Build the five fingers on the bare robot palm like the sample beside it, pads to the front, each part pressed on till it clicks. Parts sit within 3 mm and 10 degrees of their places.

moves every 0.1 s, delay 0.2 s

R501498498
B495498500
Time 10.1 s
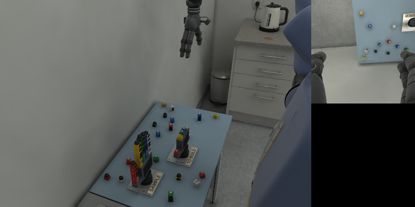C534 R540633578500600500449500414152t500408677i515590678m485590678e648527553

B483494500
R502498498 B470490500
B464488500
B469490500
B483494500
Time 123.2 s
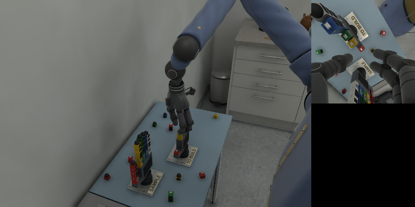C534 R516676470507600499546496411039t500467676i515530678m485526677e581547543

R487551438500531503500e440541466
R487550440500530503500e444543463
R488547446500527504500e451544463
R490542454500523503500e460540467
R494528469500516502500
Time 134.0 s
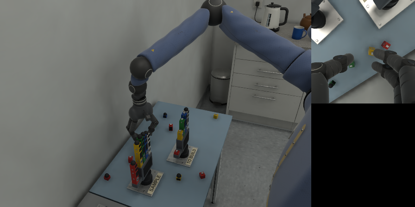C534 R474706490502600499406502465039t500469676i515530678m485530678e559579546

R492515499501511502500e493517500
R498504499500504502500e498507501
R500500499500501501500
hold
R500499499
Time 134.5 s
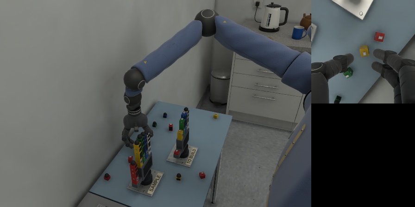C534 R468717491500600500400500493039t500469676i515530678m485530678e553591545

R500501499t500503501i500496500m500497501
R501507499t500504501i500495500m500496501
R501513499500499500500t500504500i500495500m500495500
R501518499t500505500i500495500m500494500
R500519499501499501500t500506500i500495500m500494500
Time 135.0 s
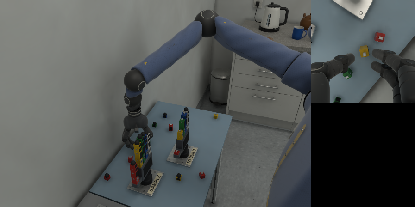C534 R468719491500600500400500493034t500471677i515527678m485528679e553592546

R500515498i500495500m500495500
R500508498t500505500i500495500m500494500
R501502499500500500500t500506500i500495500m500494500
R501500499i500495500m500494500
Rt500500499i500499500m500494500
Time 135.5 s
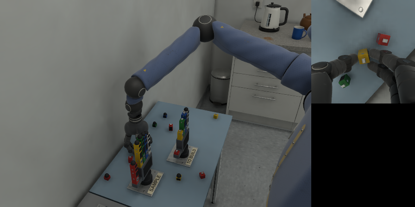C534 R467727491500600500400500492019t500479677i515520678m485520678e551597546

Rt500499499i500500499m500494499
Rm500494499
Rm500494500
Rm500495500
Rm500498500
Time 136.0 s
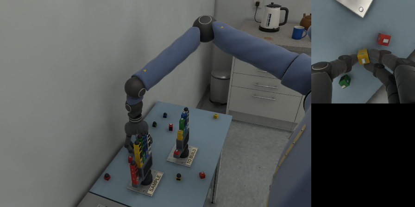C534 R468727491500600500400500492015t500479676i515520678m485512678e551597546

Rt500511496i500492497m500493496
Rt500518492i500486495m500488493
Rt500519492i500485495m500487493
R501498499t500520491i500481493m500487494
R502495498500497500500t500522490i500478491m500487494
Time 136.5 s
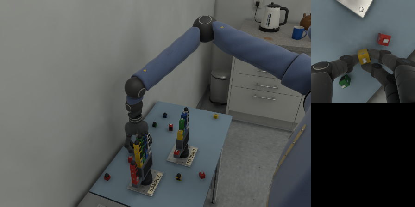C534 R468727491500600500400500492008t500482675i515520677m485506676e551597546

R505489497500492500500e503491500
R513475496500482499500t500522489i500477490e508478501
R522462494500472499500e514467502
R529453492499462498500t500524488i500475489m500486493e520459503
R533449491499456498500t500527486i500472488m500484492e523456502
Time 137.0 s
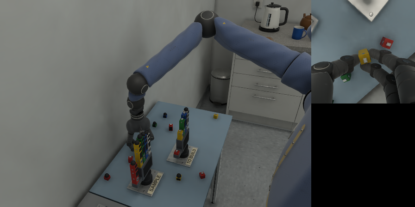C534 R470723491500600500402500478006t500484675i515520678m485504675e553592546

R534447492499454497500t500530484i500469486m500481491e525455500
R534447492499454497500t500532482i500468485m500481490e526456499
R534448491498454497500e528457498
R534448491498454497500i500467484e529458497
R534453491498454497500e529462496
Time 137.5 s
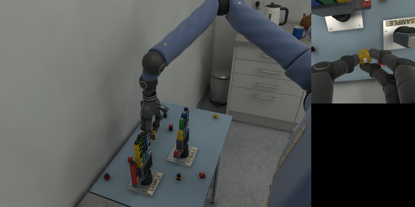C534 R487697486502600499446501416005t500484675i515520678m485503675e566568547

R534460491497453498500e528467497
R534474491497453498500e524476499
R533486491497455497500e518483500
R529495492497459497500e514489500
R524498493497466498500e512492501
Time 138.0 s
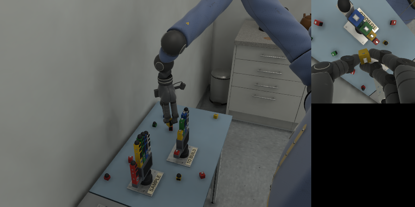C534 R505675482505600498528497404005t500484675i515520677m485503675e582548545

R517499494498477499500
R509498496499488499500m500483491
R504499498t500529484i500468485m500484493
R501500499500499499500t500525488i500471487m500489495
Rt500521490i500474489m500491497
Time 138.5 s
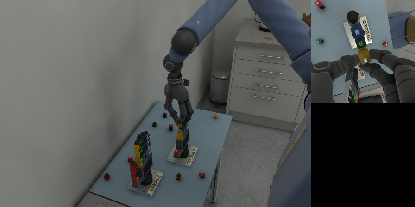C534 R516674479508600498573492432005t500484675i515520677m485503675e588544545

Rm500491496
hold
R501499499500500501500
R501501501499500501500
R501508501
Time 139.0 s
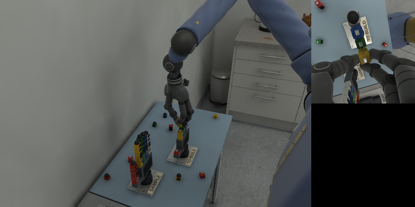C534 R516674479509600497573492432005t500484675i515520678m485504676e588544545

R501515499
R500513498
R500507498
R501504498
R501505498
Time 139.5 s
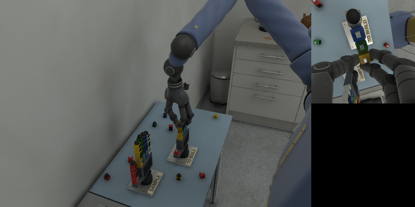C534 R516679480508600496573492433005t500484675i515520678m485503676e586547547

R501507499
R500507499i500473488m500492497
R500504499
Rt500524488i500472487m500491496
Rt500527486i500469485m500488494
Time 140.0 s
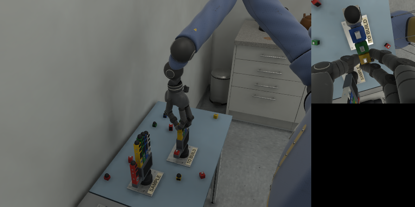C534 R516682479508600496573491433005t500484675i515520677m485503676e585550548

Rt500530483i500466483m500485492
Rt500532482i500465482m500484492
R501507499
R501510499m500485493e495505501
R501512499i500470487m500479488
R501512499
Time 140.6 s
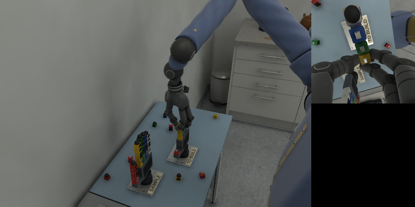C534 R516683480508600496573492433004t500485674i515520677m485503675e585550548

R501512499
hold
hold
R501505499
R501499499
R501497499500500501500
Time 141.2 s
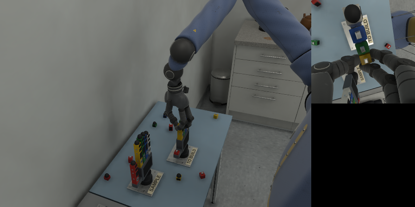C534 R516683480508600497573492433004t500486673i515521677m485502675e584550547

R501495498
hold
hold
R500497497t500524488i500476491m500484491
R500498497t500508496i500492497m500494497
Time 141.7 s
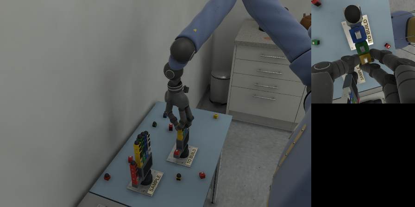C534 R516682480508600496574492433004t500485674i515521677m485502675e585549548

R500495497t500499500i500501500m500501500
R498489497500499500500t500498500i500502500m500502500
R493478497500493501500t500498500i500503500m500504500e505488493
R486472498499486501500t500496500i500503500m500505500e505483488
R476477498499475501500t500486501i500511500m500523502
R465488498498465501500t500488501i500509500m500523502
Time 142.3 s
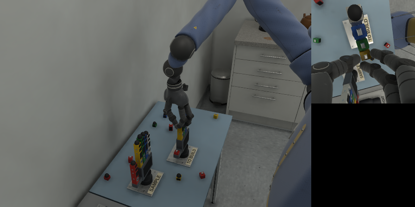C534 R515678479508600497576492436009t500483674i515524678m485504675e586547546

R458503497498459502500t500490502i500504500m500520502e475498477
R457518497498456502500e470503476
R458532497498455502500e464511477
R458543498498456503500t500499500m500502500e459519478
R457549498498456503500e457523476
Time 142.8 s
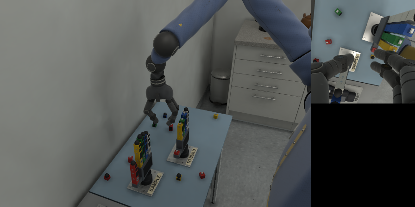C534 R498674479507600497599493486038t500470676i515532678m485527678e576542534

R457551498499455503500e457526474
R457551498499455503500e458528472
R458550498499457503500e460530473
R463547497499461503500e464541486
R469542497499467502500e470549501
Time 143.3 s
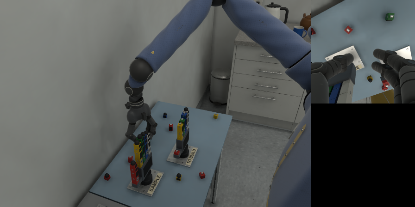C534 R473701479506600498572497570040t500468676i515531678m485530678e554553520

R480529499500478502500e480541507
R490516500500488502500e490525506
Re496512503
R500500498
hold
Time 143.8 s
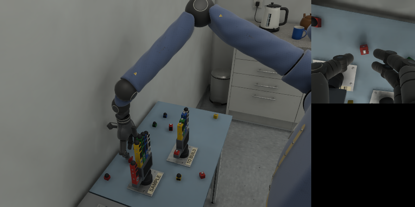C534 R458720479504600499528500596040t500468676i515531678m485530678e541571518

hold
R500507499500499500500t500504500i500496500m500496500e496515506
R501514499501499500500e494527512
R501520500t500504500i500495500m500496500e493533514
R500520499t500504500i500495500m500496500e494532512
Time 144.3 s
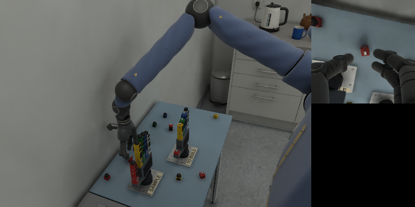C534 R458721478504600499527500596039t500469676i515530678m485530678e540573519

R501515498t500504500i500496500m500496500e495524507
R501509498t500504500i500495500m500496500
Rt500504500i500495500m500496500
Rt500504500m500496500
Rt500504500i500495500m500496500
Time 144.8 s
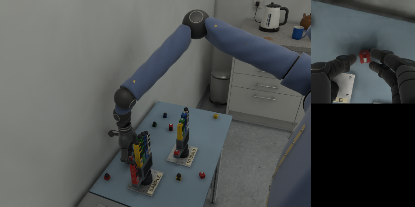C534 R458730479504600500527499596026t500475676i515523678m485523678e538585524

Rt500504500i500495500m500496500
Rt500499500i500501500m500496500
Rt500499500i500501500m500496500
Rm500496500
Rm500495500
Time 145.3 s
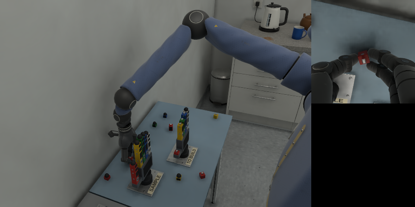C534 R458730478504600500527499596017t500479677i515519678m485519678e538586524

Rm500495500
Rm500495500
Rm500495500
R501499499m500495500
R503495499500503500500t500506498i500495498m500496498
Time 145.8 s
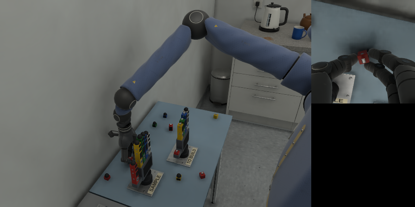C534 R458730478504600500527499596016t500478677i515520678m485513678e538586524

R507489498500507500500t500515494i500488496m500490495
R517476496500518499500t500518493i500486495m500489494
R528463495501529498500t500519492i500483494m500488494e518481516
R536454494501537498500t500521490i500479491m500487493e523476519
R540450493501542497500t500526487i500474489m500484492e526480523
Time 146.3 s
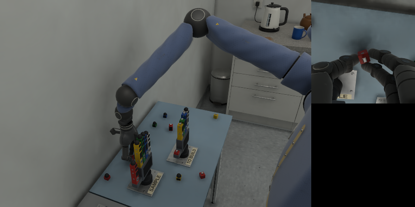C534 R462726478504600499539499592008t500482675i515519678m485506676e541584527

R541450493501545496500t500529485i500471487m500482491e527484524
R541451493501545496500t500531482i500468485m500481490e527486523
R541456492502545496500e526489522
R542463492502545495500t500532482i500467484m500481490e523493520
R542475492502544494500i500466484e519500520
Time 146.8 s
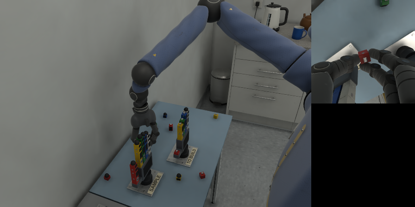C534 R482700474507600497592495540005t500484675i515519678m485503675e556572539

R540487493503543495500e515507519
R538496493503541495500e514500513
R535499494503537495500i500466483m500483491e515492509
R527498494502529496500e511495506
R517499496501518497500e506502506
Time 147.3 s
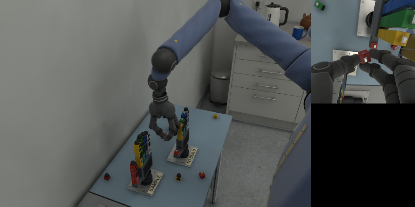C534 R503690471510599494592488462004t500484674i515520678m485502675e568570549

R507499498500508498500
hold
R501500498500500499500
R501499498
hold
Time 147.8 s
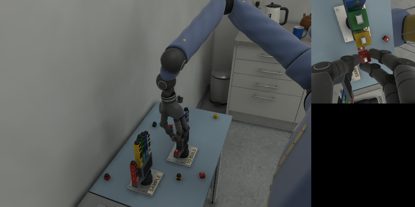C534 R511689469513599493576486436005t500484674i515520678m485503675e571569551

Rt500531483i500465482m500484492
hold
R501499499501503500500
R502502499501505501500
R501512498501504501500
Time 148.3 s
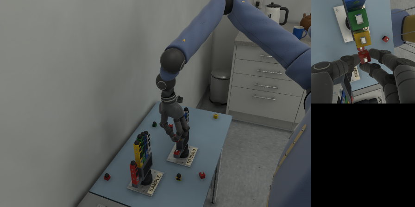C534 R511689469513599493575485436005t500484674i515520678m485503675e571569551

R501522498
R500528499
R500527499e492517502
R501518498
R501507498
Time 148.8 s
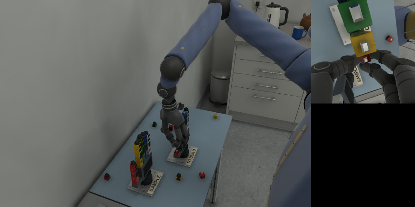C534 R512700469513599493572486432005t500484674i515520678m485503675e568575552

R501504499
R500505499i500464481m500485493
R500507499
R500507499
R500504499
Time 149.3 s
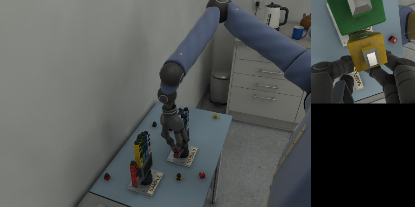C534 R512705469512599493573486433005t500484674i515520678m485503675e566578552

hold
hold
R501507499
R501511499
R501512499t500531482i500469486m500480488
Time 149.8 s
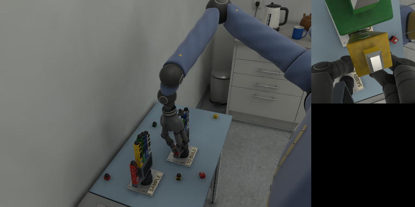C534 R512706469512599493573486432004t500484674i515520678m485503675e566579552

R501512499
hold
hold
R501505499
R502500499
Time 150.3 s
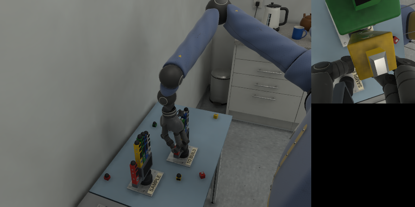C534 R511707469512599493573486433003t500486673i515521677m485502674e565580552

R502497499
R501496499
R501496499
hold
R501496499
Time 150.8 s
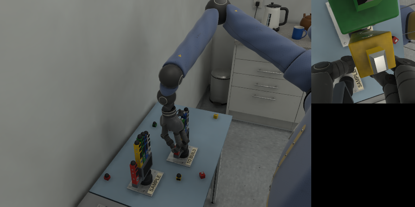C534 R511706469513599493573486433004t500485673i515521678m485502675e565580552

hold
Rt500523488i500475490m500485491
R501497498t500508497i500491498m500495498
R500498497t500499500i500501500m500501500
R500495497t500498500i500502500m500502500
R500490497t500497500i500503500m500504500e503493499
R501476498t500497500i500504500m500504500
R501462499t500486501i500511500m500524502
R500453503501502500500t500487502i500508500m500523502
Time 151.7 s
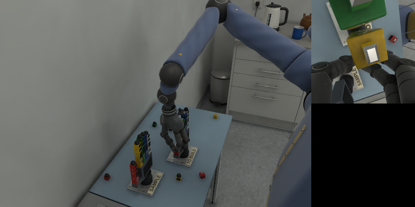C534 R511703469512599493573486433010t500481674i515523678m485505675e566578552

R499450508501505500500t500491502i500504500m500520502e521472501
R499449522502511500500t500497501m500510501e529472507
R498451536503518501500t500499501e536477513
R498461548504524501500e538486518
R497475555504527501500t500499500e536492518
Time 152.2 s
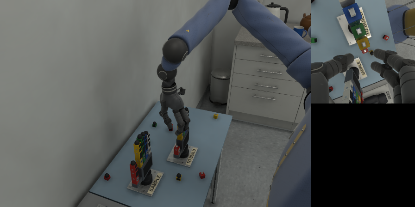C534 R511678476511599494564489424038t500469676i515531678m485529678e577564553

R496497558504528501500e532485510
R496518558505529501500e526486506
R497535557505529502500e519508515
R497546558504529503500e514529525
R497551560503528503500e512537528
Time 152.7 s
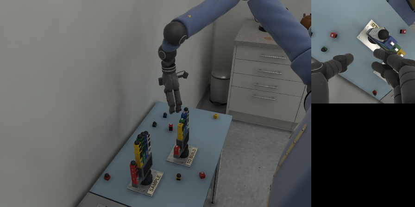C534 R510675506506600496519495402040t500468676i515531678m485530678e595556559

R498552557503527503500e510539526
R498551547503523503500e506539522
R498550535503518503500
R499547520502511502500e498540516
R500542508502505501500
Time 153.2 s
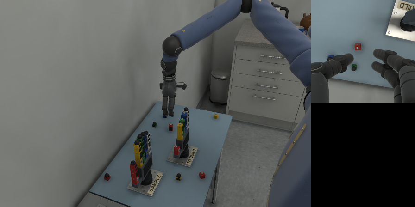C534 R509702536502600499472499404040t500468676i515531678m485530678e602573572

R500529500501501501500
R500515498
R501504498
R501501498
hold
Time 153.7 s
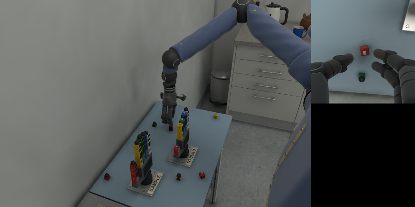C534 R509718540501600500465500406040t500468676i515531678m485530678e600586576

hold
R500506499t500504500i500496500m500497500
R500513499i500495500m500496500
R501518498t500504500i500495500
R500518498t500504500i500495500m500496500
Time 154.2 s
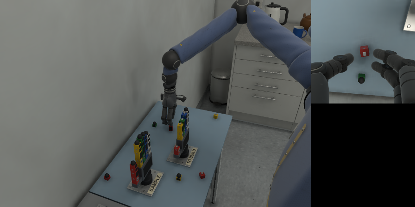C534 R509720540500600500465500406039t500469676i515530678m485530678e600588577

R500514499t500504500i500495500m500496500e495509500
R500508499t500504500i500495500m500496500
R500502498t500504500i500495500m500496500
R501500499t500504500i500495500m500496500
Rt500504500i500495500m500496500
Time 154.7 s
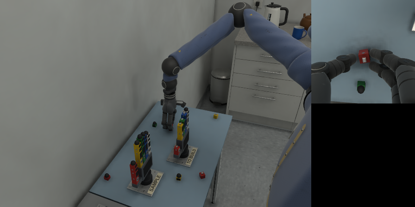C534 R508728539500600500465500406026t500475676i515523678m485524678e597592577

Rt500504500i500495500m500496500
Rt500499500i500500499m500496500
Ri500500499m500496500
Rm500496501
Rm500496500
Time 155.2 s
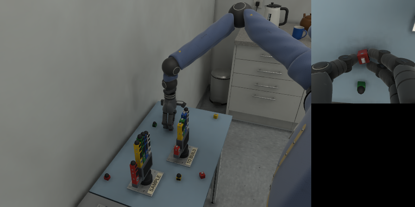C534 R509729540500600500465500406017t500479677i515519679m485518678e598592577

Rm500496500
Rm500495500
Rm500495500
R500498498m500495500
R500494495501498500500t500506498i500496499m500496498
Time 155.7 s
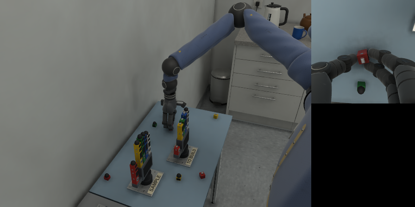C534 R509729540500600500465500406016t500477677i515519678m485512678e598592577

R499489490501496500500t500518493i500487495m500488494
R495475479500491500500t500520492i500486494m500487493
R490462466499485499500t500519492i500484494m500488494e485477485
R484453455499480498500t500521490i500480491m500488494e477469477
R481449449500477498500t500524488i500477490m500486493e472466471
